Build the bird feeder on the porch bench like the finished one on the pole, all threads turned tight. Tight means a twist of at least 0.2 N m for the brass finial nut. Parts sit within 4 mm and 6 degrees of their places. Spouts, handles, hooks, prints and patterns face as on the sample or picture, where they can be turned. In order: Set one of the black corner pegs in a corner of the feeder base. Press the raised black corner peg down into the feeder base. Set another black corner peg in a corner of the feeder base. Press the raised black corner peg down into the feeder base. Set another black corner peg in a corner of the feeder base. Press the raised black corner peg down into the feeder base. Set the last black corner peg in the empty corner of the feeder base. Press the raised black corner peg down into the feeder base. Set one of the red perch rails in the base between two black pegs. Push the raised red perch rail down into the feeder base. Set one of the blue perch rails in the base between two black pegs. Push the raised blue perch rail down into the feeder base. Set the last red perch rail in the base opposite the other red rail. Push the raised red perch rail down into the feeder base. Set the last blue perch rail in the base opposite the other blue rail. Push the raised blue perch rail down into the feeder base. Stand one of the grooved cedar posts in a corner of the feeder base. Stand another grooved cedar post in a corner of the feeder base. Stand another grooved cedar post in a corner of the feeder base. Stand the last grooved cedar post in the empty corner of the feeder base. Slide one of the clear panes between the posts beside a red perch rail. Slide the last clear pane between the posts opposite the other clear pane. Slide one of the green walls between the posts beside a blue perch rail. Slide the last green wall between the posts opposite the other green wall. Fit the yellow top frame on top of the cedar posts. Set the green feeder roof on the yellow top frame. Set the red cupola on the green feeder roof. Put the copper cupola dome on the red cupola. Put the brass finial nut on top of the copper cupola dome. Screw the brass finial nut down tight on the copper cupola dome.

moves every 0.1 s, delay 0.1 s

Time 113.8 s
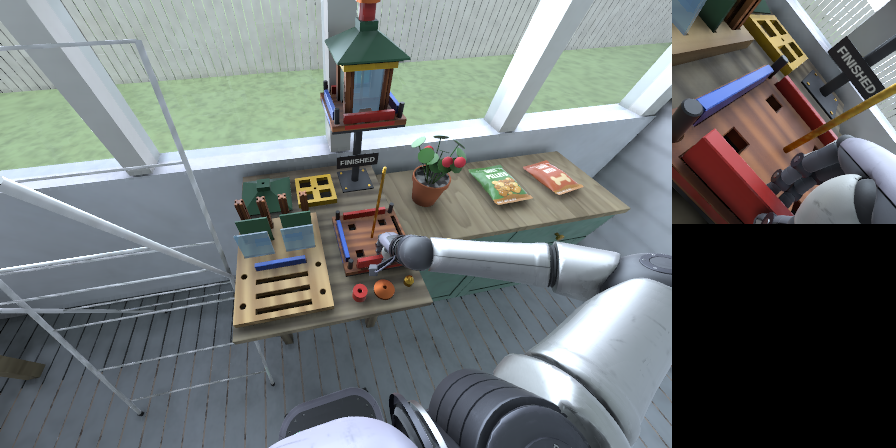C551 R532646338498600502482497598010t512527605i520549605m505550605r492536547e597571281 E485551

Rt500496500i500504500m500504500
Rt501495500i500505500m500505500r500499504
Rt501497500i500505500
Ri500503500r500499505
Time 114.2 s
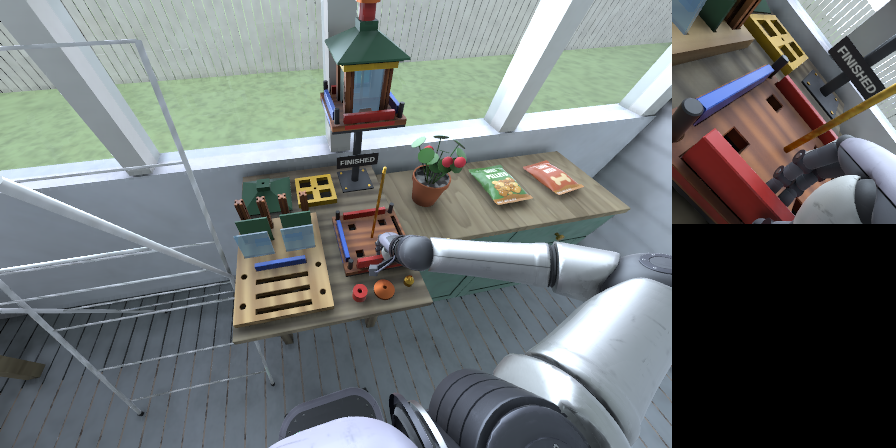C551 R532646338498600502482497598019t512523605i520554605m505555605r492535549e597571280 E485551

Rr500499505
Rt500497500i500503500m500504501
R499493499t500488500i500512500m500512501
R499486499i500512500m500512500r500500501
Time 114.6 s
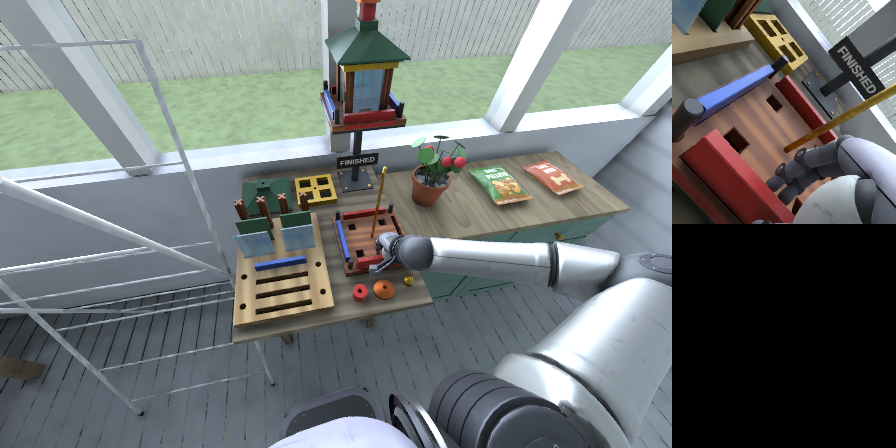C551 R532646338498600502482497598024t512521605i520558605m505558605r492534554e597571280 E485551

R499475499501498500500r500500501
R499470500501495500500
R499474500502489499500
R499482500502485498500
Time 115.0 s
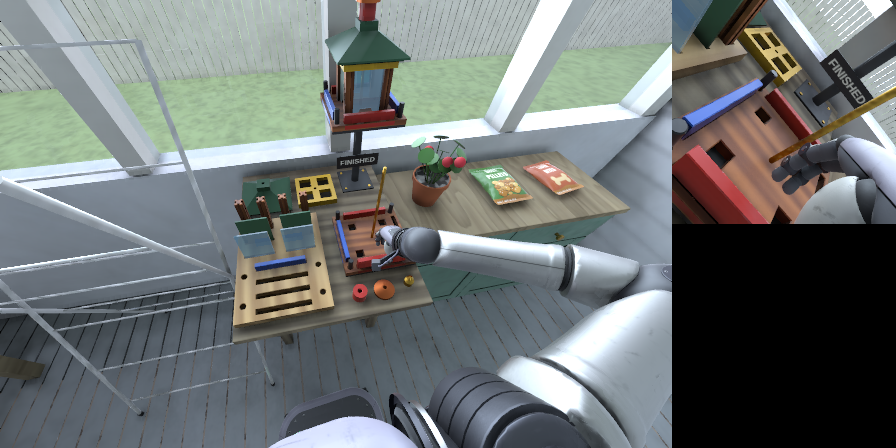C551 R532637338498600503479497598045t512511605i520569605m505568605r492534555e599571277 E485551

R498489500502481498500
R498491500503480498500
R498492500503479498500
R498492500503479498500
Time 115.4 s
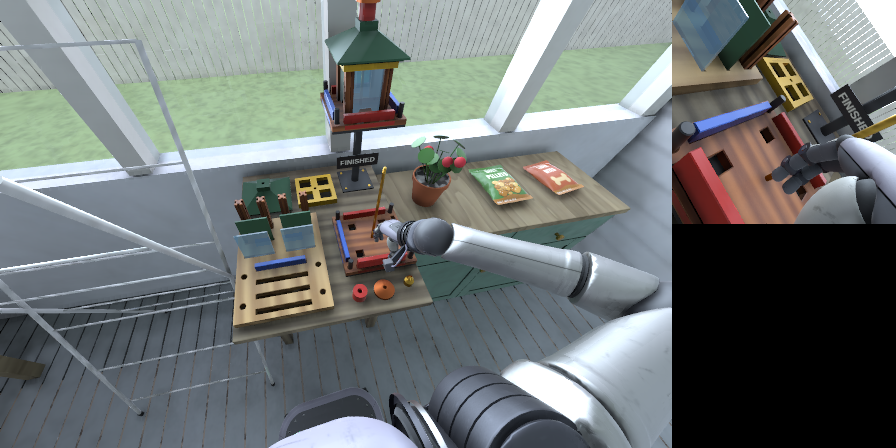C551 R531633338499600506457495590045t512511605i520569605m505569605r492534555e601573272 E485551

R497494500503478498500
R496496500503478498500
R496499500503478498500
R496503500503478497500
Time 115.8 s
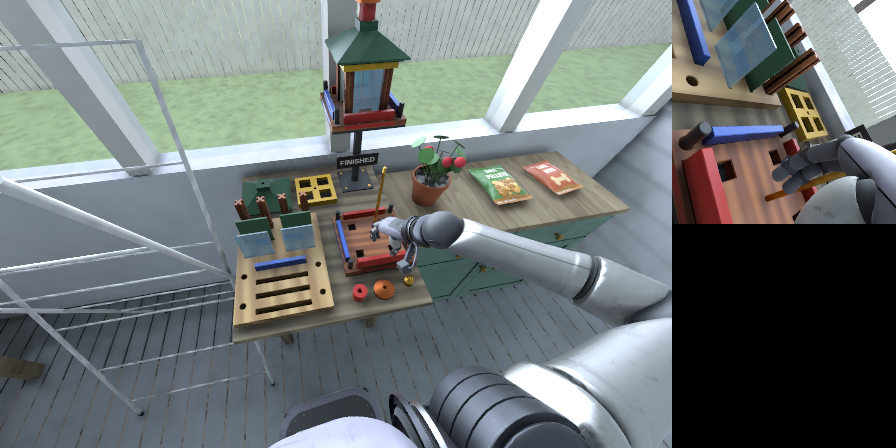C551 R530631339500600509434493575045t512511605i520569605m505569605r492534555e602575270 E485551

R498505499503478497500
R499506498503478498500
R502505497503479498500
R503505496503479498500
